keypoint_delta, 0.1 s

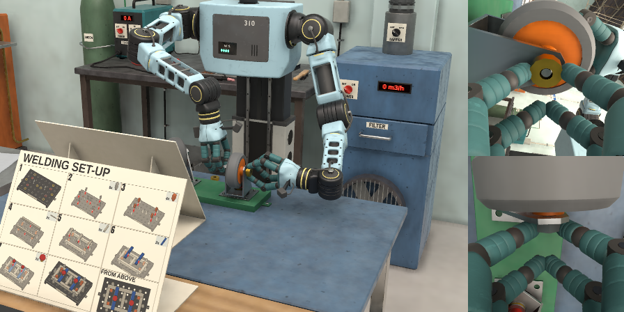R -40 589 1611, 16 98 -6, -33 0 -94, 13, tips 18 -13 130, 19 16 130, -19 4 130, -19 -6 130. L 60 585 1592, -91 -4 41, -8 -96 -27, 21, tips 19 19 131, 19 -19 131, -19 -6 127, -19 6 127. Base. Camera 1495, 0 33 95, 100 -1 0

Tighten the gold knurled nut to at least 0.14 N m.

R500500500496499488504499512t500511495i498484494m500485492r500515492 L500505500506527519493498480t500489496i500518493m500506498r500494498 B500500500
